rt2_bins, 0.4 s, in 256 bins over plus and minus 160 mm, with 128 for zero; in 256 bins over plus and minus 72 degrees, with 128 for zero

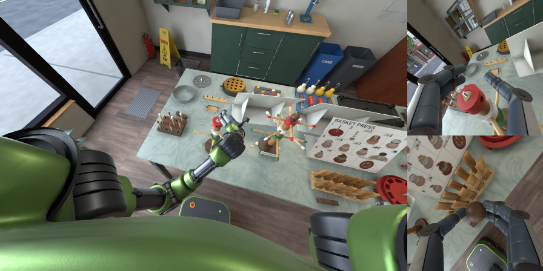R 269 -757 214, 51 -19 -84, -75 -57 -33, 28, tips 0 -23 145, 12 22 146, -12 22 146. L 544 -21 357, 91 36 -22, 16 -77 -62, 33, tips 0 26 145, 12 -25 146, -12 -25 146. Base. Camera 98 10 898, 49 10 -86, 20 -98 0

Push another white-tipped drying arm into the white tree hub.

0 128 128 128 128 128 128 229 128 128 128 128 128 128 128 128 128 169 210 132 117 125 120 188 128 128 128 128 128 128 128 128 128 128 128 128
